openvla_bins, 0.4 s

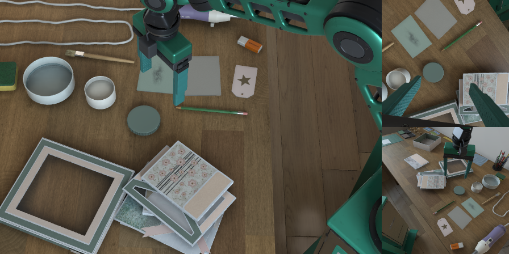R -61 -96 1350, -4 55 83, 64 65 -40, 101. Camera 1283, 1 -52 -85

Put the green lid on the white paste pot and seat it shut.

97 142 186 126 128 133 201
